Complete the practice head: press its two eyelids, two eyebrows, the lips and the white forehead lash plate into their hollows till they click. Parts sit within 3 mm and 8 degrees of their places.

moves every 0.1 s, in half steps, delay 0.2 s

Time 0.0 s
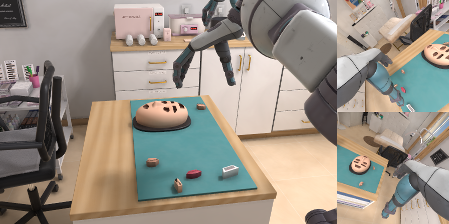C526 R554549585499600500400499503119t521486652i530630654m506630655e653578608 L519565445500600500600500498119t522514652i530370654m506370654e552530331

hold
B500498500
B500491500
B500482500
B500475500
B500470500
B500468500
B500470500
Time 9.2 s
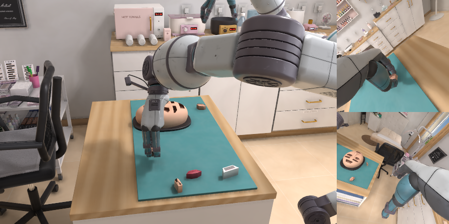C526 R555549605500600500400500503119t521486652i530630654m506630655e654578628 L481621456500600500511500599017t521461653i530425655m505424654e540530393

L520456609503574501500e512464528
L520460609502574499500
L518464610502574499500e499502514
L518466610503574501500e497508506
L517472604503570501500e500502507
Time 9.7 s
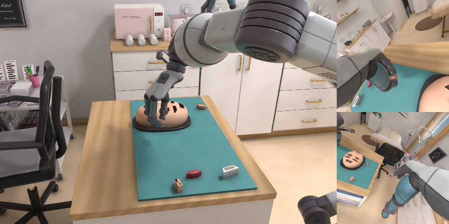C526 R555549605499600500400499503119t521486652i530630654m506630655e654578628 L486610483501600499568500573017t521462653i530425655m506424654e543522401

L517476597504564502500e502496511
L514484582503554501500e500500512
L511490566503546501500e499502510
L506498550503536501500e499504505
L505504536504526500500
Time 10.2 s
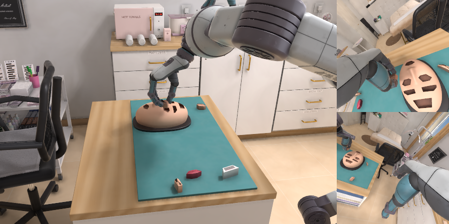C526 R555549605499600500400499503119t521486652i530630654m506630655e654578628 L490605506500600499596500528017t521462653i530425655m506424654e542522405

L503508524504516500500
L502508515503510501500
L501508506
L501504502
hold
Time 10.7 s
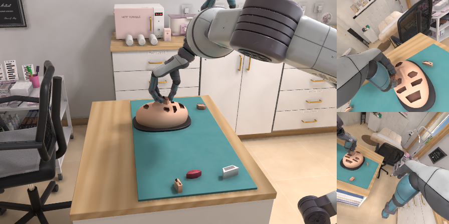C526 R555549605499600500400499503119t521486652i530630654m506630655e654578628 L491606512500600501599500514017t521462653i530425655m506424654e542524406

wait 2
L501502502
L503508501
L504512502
L504512502
L504510502499500498500
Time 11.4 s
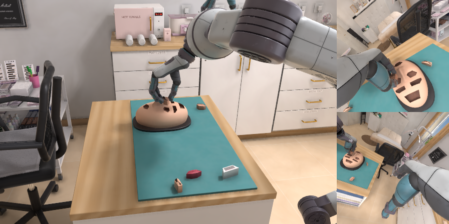C526 R555549605499600500400499503119t521486652i530630654m506630655e654578628 L491607512500600501599500514017t521462653i530425655m506424654e542525406

L503512501
L500512500
L500512500
L500512500
L500512500
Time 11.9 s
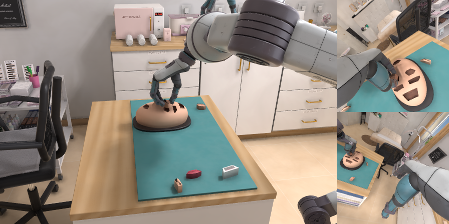C526 R555549605499600500400499503119t521486652i530630654m506630655e654578628 L492610513500600501599499514017t521462653i530425655m506424654e541527406

L500512500e499502503
L500512500e501496506
L500512500e500500504
L500512500
L500516500
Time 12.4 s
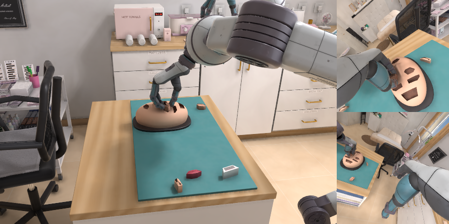C526 R555549605499600500400499503119t521486652i530630654m506630655e654578628 L492613513500600501599500514017t521461652i530425655m506424654e541527407

L500500500
hold
hold
hold
hold
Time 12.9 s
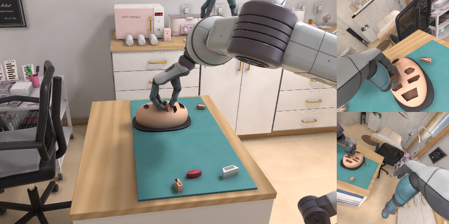C526 R555549605499600500400499503119t521486652i530630654m506630655e654578628 L492613513500600501599500514017t521462652i530425655m506424654e541528407

hold
L503500501t501493498i500505498m500502499
Lt500499500i500501500m500501500
Lt500501500i500499500m500499500
hold
Lt500501500i500499500m500499500
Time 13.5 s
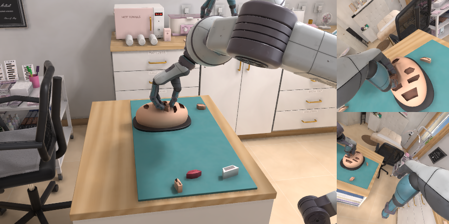C526 R555549605499600500400499503119t521486652i530630654m506630655e654578628 L492613513500600501599500514018t521462653i530424655m506423654e541528407

Lt500501500i500499500m500499500
Lt500504500i500496500m500496500
Li500495500
Li500495500
Lt501500500
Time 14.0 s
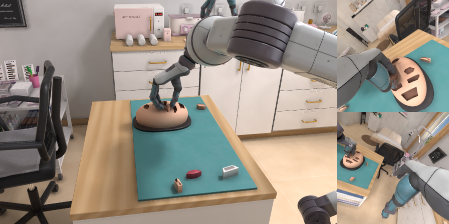C526 R555549605499600500400499503119t521486652i530630654m506630655e654578628 L492613513500600501599500514024t521465653i530421655m506420654e541528407

Lt500499500
hold
L498496501t500499500
L498492501
L500488500501500502500m500499500
L505488497506500503500t500501500i500499500
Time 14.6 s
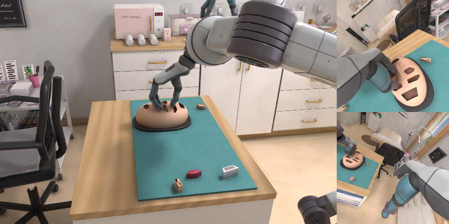C526 R555549605499600500400499503119t521486652i530630654m506630655e654578628 L492612513500600501599499514028t521466653i530418655m506418654e541527407

L510488497511500503500m500499500
L511492496512500500500m500499500
L510498497509500499500
L504500500
hold
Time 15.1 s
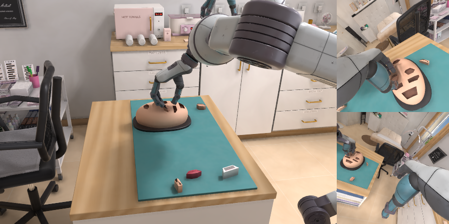C526 R555549605499600500400499503119t521486652i530630654m506630655e654578628 L494610512499600508599500514030t521467653i530417655m506417654e541527402

hold
hold
L499500498501500502500t500499501i500504500m500503500
L496502498t500496501i500506500m500505500e503492501
Le503492501
